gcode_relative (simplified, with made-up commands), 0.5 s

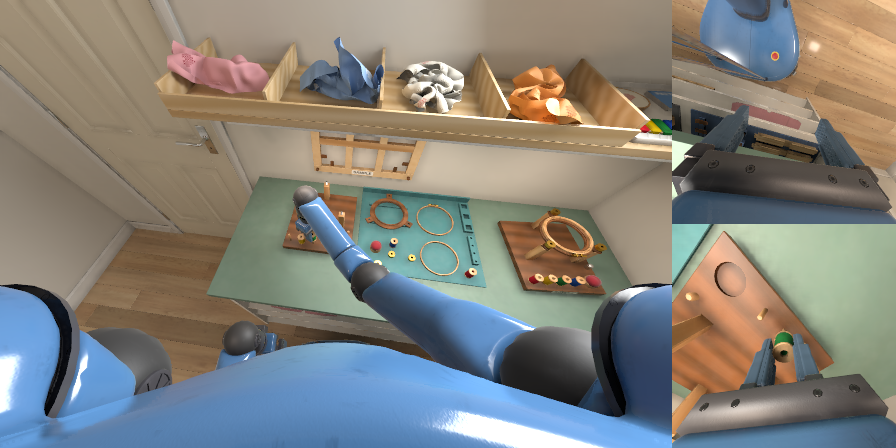R 541 91 912, 0 0 -100, -78 62 0, 27. L 161 212 877, 0 0 -100, 0 100 0, 94. Base. Camera 100 0 1665, 55 0 -84, 0 -100 0

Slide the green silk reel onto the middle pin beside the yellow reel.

T1 G91 G1 X0.3 Y0.1 Z-12.1 A0.0 B0.0 C0.0 S17.6
